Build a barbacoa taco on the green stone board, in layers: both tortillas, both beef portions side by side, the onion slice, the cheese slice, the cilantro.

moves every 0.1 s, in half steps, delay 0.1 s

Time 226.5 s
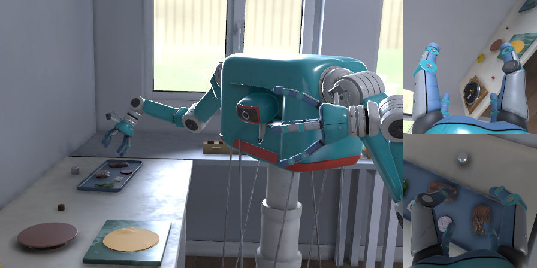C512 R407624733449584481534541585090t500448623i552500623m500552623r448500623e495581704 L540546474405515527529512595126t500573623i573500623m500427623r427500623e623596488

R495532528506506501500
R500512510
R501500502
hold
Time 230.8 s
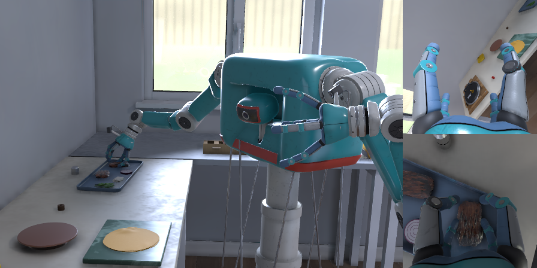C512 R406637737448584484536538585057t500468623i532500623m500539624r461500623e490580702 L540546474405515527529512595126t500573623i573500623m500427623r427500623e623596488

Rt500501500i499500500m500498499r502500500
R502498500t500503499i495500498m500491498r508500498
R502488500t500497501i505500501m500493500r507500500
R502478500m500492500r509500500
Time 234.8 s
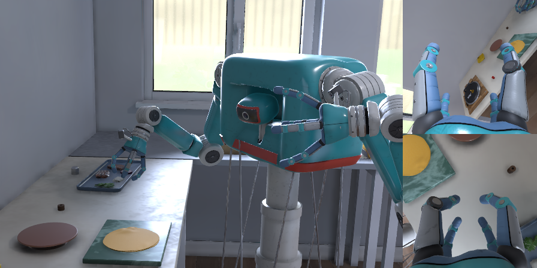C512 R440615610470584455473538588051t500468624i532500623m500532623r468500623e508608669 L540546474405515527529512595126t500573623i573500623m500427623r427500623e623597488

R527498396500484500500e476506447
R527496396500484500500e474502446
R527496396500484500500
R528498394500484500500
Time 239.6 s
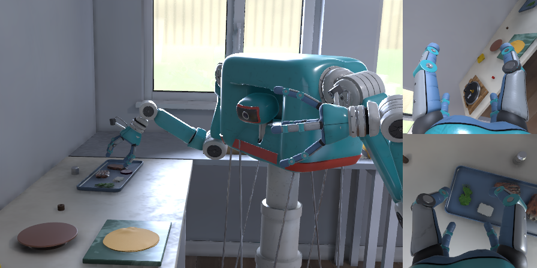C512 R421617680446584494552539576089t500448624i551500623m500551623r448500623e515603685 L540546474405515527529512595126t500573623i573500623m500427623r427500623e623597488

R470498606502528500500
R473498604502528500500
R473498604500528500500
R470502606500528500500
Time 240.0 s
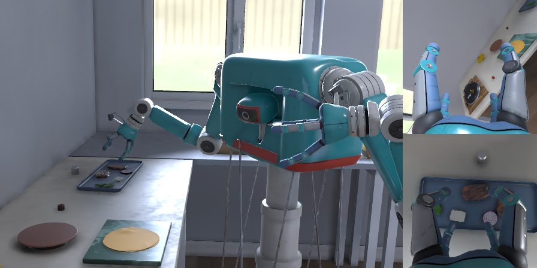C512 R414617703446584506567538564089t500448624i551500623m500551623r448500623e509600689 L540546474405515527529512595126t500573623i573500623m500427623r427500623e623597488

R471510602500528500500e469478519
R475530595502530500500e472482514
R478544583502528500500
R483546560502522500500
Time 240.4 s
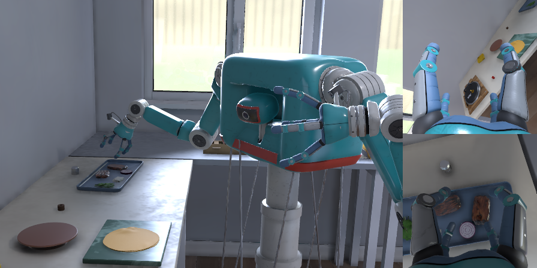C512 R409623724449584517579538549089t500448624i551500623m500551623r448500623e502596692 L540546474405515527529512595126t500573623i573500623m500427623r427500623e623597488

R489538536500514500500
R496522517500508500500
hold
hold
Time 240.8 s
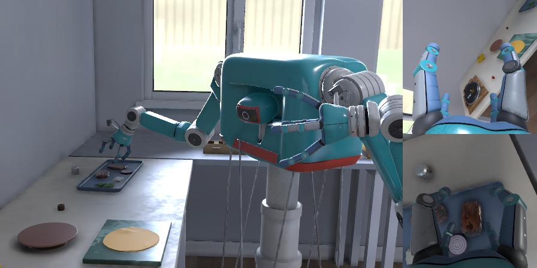C512 R407628729450584521582538543089t500448624i551500623m500551623r448500623e500595691 L540546474405515527529512595126t500573623i573500623m500427623r427500623e623597488

hold
hold
R497512503
R492526506500498502500
R490532508
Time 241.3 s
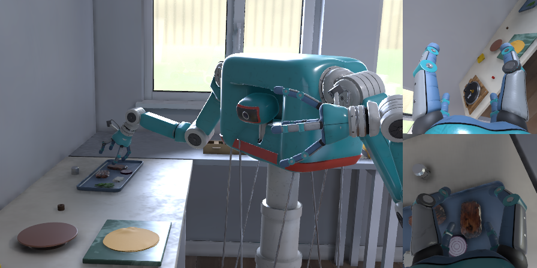C512 R406631730449584521581538543089t500448624i551500623m500551623r448500623e499595690 L540546474405515527529512595126t500573623i573500623m500427623r427500623e623596488

R492530506
R497522503
R500516502
hold
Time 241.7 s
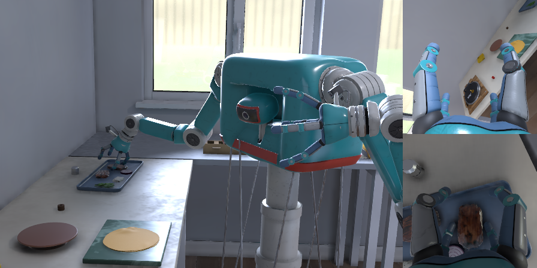C512 R405636731449584520581539544089t500448624i551500623m500551623r449500623e498595690 L540546474405515527529512595126t500573623i573500623m500427623r427500623e623596488

R502504500m500501500
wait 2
R504502499t500503500i497500500m500498500r503500500
R504500499t500504500i495500500m500494500r506500500
R506500499t500505500i493500500m500492500r508500500
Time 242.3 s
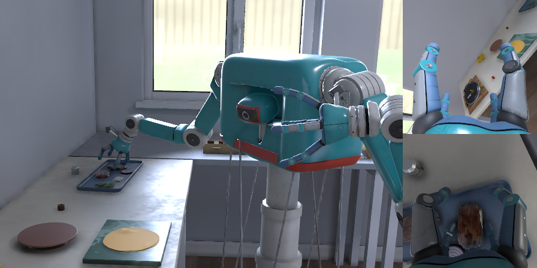C512 R405636730449584520581539544085t500450624i549500623m500549623r451500623e498595689 L540546474405515527529512595126t500573623i573500623m500427623r427500623e623597488

R504500499t500504500i494500500
R505500497t500504500i494500500m500494500r506500500
R505500497t500499500i497500500m500497500r503500500
R506500499t500504500i495500500m500495500r505500500
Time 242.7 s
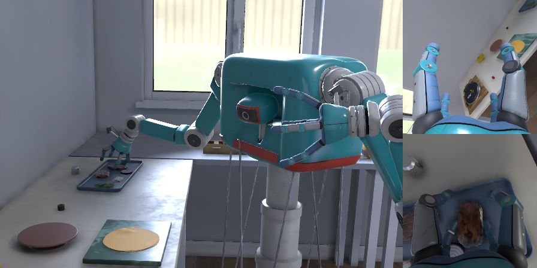C512 R406637730449584520581539544074t500454624i543500623m500542623r458500623e499596689 L540546474405515527529512595126t500573623i573500623m500427623r427500623e623597488

R504500499t500505500i496500500
hold
R502500500t500505500
Rt500504499i494500499m500493499r507500499
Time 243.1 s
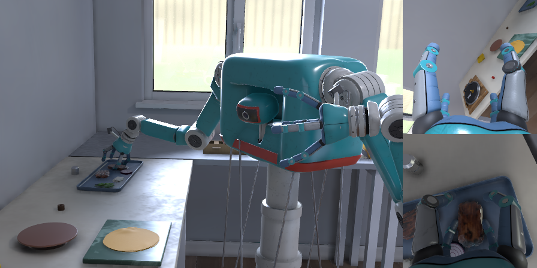C512 R407637730449584520581539544067t500460624i539500623m500541623r459500623e500596689 L540546474405515527529512595126t500573623i573500623m500427623r427500623e623596488

Rt500504500i496500500m500497500r503500500
Rt500506500i495500500m500495500r505500500
Rt500505500i497500500m500495500
hold
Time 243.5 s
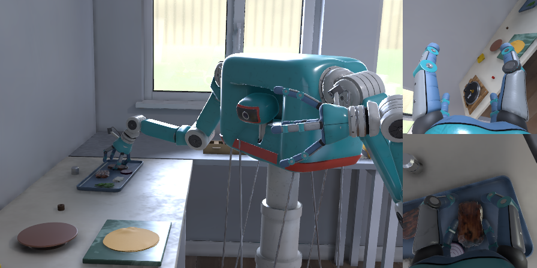C512 R407637730449584520581539544060t500466623i534500623m500540623r460500623e500596689 L540546474405515527529512595126t500573623i573500623m500427623r427500623e623596488

Rm500495500r505500500
Ri499500500m500495500
Rr505500500
Rt500501500i499500500m500498500r502500500
Rt500505499i494500499m500493499r507500499
Rt500501500i499500500m500495499r504500499
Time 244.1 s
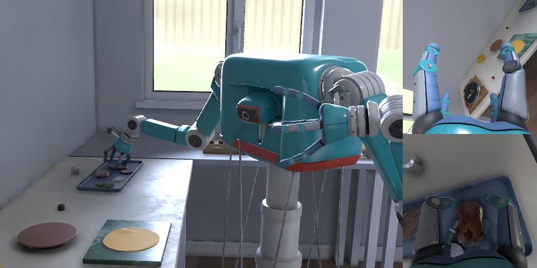C512 R407637730449584520581539544058t500468623i532500623m500540624r460500624e500596689 L540546474405515527529512595126t500573623i573500623m500427623r427500623e623596488

Rt500499500i501500500m500494499r506500499
Rm500493499r507500499
Rm500492499r508500499
Rm500491499r509500499
Rm500490499r510500499
Rm500489499r511500499
R500496500m500489498r511500499
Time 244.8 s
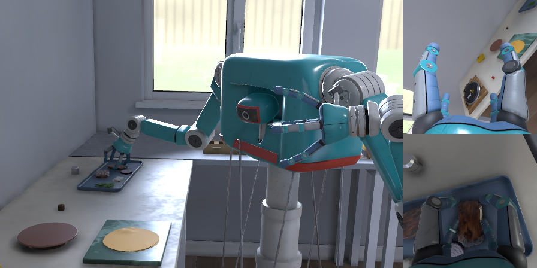C512 R407637730449584520581539544056t500467623i533500623m500537624r463500623e500596689 L540546474405515527529512595126t500573623i573500623m500427623r427500623e623596488

R500488500m500488498r512500499
R500478500m500488498r512500498
R500464500m500487497r512500498
R500456500m500487497r513500497
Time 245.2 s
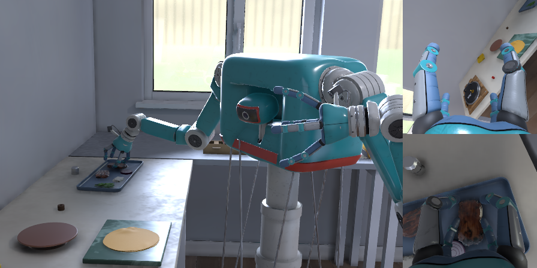C512 R407633730449584520581539544055t500467623i533500623m500536624r464500624e500596690 L540546474405515527529512595126t500573623i573500623m500427623r427500623e623597488

R500460500m500486497
R500468500r513500497
R500482500m500486496r514500496
R500492500
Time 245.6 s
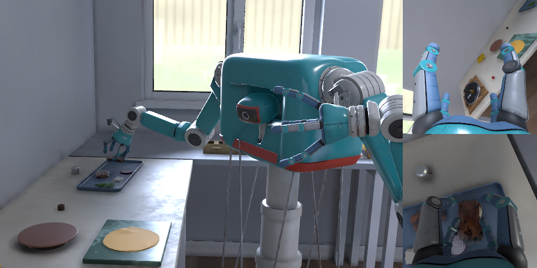C512 R407627730449584520581539544054t500467623i533500623m500535624r465500624e500595691 L540546474405515527529512595126t500573623i573500623m500427623r427500623e623596488

Rm500486496r514500496
Rr514500496
R502494499500498500500r514500496
R506480485500494500500m500486496r515500496e512500509
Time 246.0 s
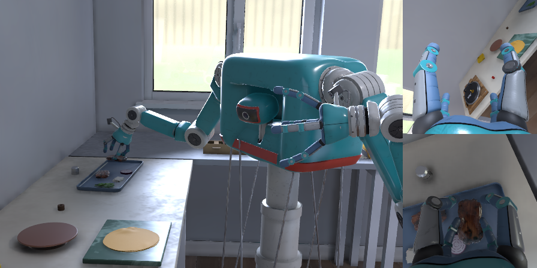C512 R407627729449584520581539544053t500467623i533500623m500534623r466500623e500595691 L540546474405515527529512595126t500573623i573500623m500427623r427500623e623596488

R510464465500488500500
R519452441500480500500
R524450419500474500500
R527462406500472500500m500485496
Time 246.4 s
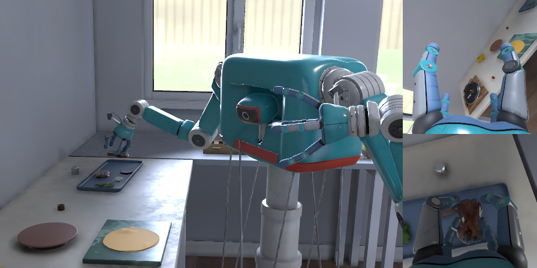C512 R411618717447583513574539555053t500467623i533500623m500534623r467500623e505597691 L540546474405515527529512595126t500573623i573500623m500427623r427500623e623597488

R531478398500470500500r514500496e534516488
R532490395500470500500e534518486
R532496395498472500500e529518480
R530498394498474500500e526518478
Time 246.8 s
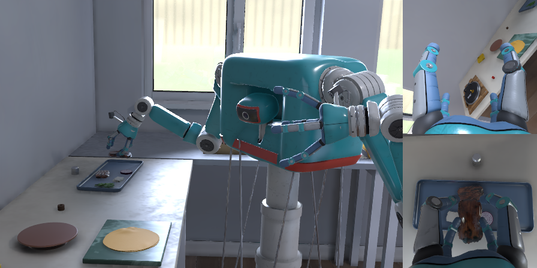C512 R417615695445584502561539569052t500467623i533500623m500533623r467500623e512601688 L540546474405515527529512595126t500573623i573500623m500427623r427500623e623597488

R530498394500472500500
R529498396500472500500
R529498396500472500500r515500495
R530498394500472500500
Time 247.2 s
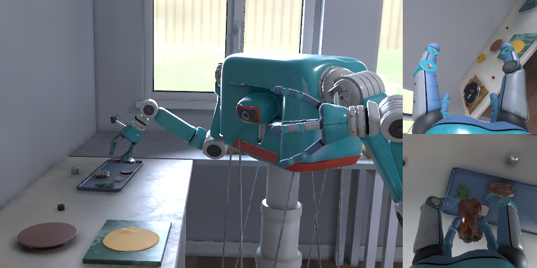C512 R424615672446583491545539580051t500467623i533500623m500532623r467500623e516604683 L540546474405515527529512595126t500573623i573500623m500427623r427500623e623596488

R530498394499472498500e507510481
R530498394498472500500e502508482
R530498394500472500500r513500496e499510477
R530498394500472500500e496510472
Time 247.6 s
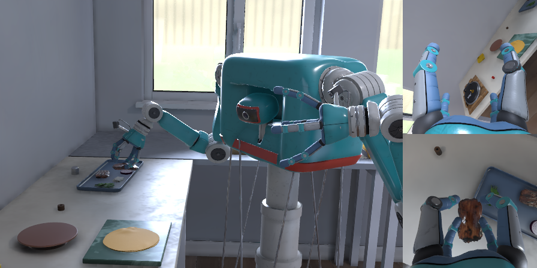C512 R430615648449584480528539588051t500467623i533500623m500532623r468500623e517607678 L540546474405515527529512595126t500573623i573500623m500427623r427500623e623597488

R528498394500472500500e493510469
R530498394498472500500e490510467
R530498394498474500500m500487496r513500497e486508466
R530496394500474500500r512500497
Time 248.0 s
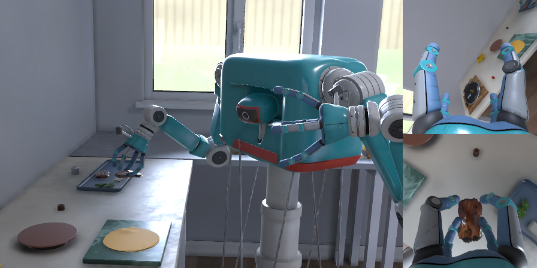C512 R437616625454584469510539592051t500467623i533500623m500532623r468500623e515609671 L540546474405515527529512595126t500573623i573500623m500427623r427500623e623597488

R530496394500472500500
R530498394500472500500
R530498394500472500500
R530498394500472500500e472502454
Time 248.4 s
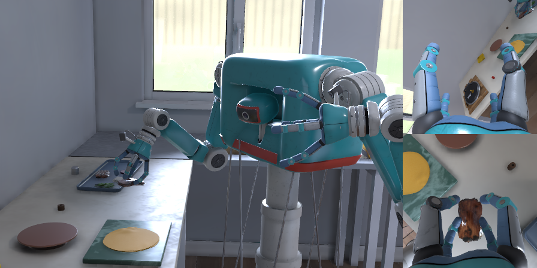C512 R444615602461584461490538592051t500467623i533500623m500532623r468500623e511610661 L540546474405515527529512595126t500573623i573500623m500427623r427500623e623597488

R528498394500472500500e470498454
R530498394499472498500e472498448
R530496394498472500500r511500497e474496444
R530496394500472500500e475494442
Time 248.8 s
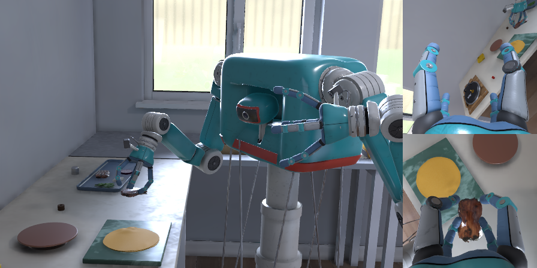C512 R450615578471584454472539588051t500467623i533500623m500532623r468500623e505610650 L540546474405515527529512595126t500573623i573500623m500427623r427500623e623597488

R530498394500472500500m500488497e475490440
R530500394498472500500r511500498e476488439
R529504396498472500500m500489497e478486439
R528520404500472500500e484486447
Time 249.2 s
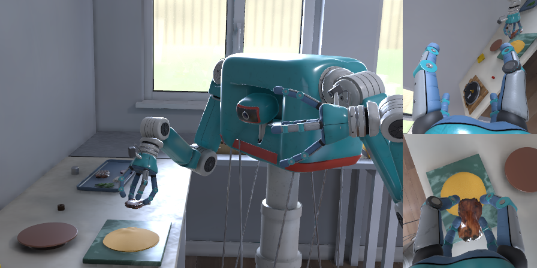C512 R457616555481584449454539580051t500467623i533500623m500532623r467500623e499607637 L540546474405515527529512595126t500573623i573500623m500427623r427500623e623597488

R525538415500474500500r511500497e490488458
R517542438500478500500
R511534462498484500500m500490497
R506518483
